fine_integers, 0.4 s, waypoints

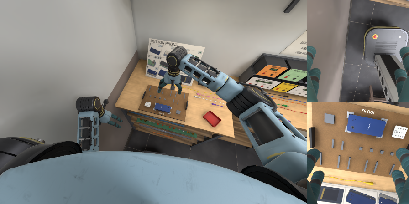R 506 -44 1054, 0 0 -100, -3 100 0, 105, tips 19 -60 131, 19 61 132, -19 61 132, -19 -61 132. L 289 293 963, 0 0 -100, 0 -100 0, 112, tips 19 66 131, 19 -66 131, -19 -66 131, -19 66 131. Base. Camera 120 9 1550, 50 6 -86, 12 -99 0
50556,-4437,105442,501,-31391,22,10528,1857,-6041,13150,1857,6107,13157,-1857,6107,13157,-1857,-6107,13157,28880,29303,96294,31408,5,-35,11170,1858,6611,13104,1857,-6614,13101,-1857,-6613,13101,-1857,6613,13101,0,0,0

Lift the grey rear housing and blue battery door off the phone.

49761,-4532,105042,4941,-30999,28,7161,1857,-4210,13137,1857,4311,13148,-1857,4311,13148,-1857,-4311,13148,28879,29269,96285,31413,4,-22,11170,1858,6611,13104,1857,-6614,13101,-1857,-6613,13101,-1857,6613,13101,23,-28,12
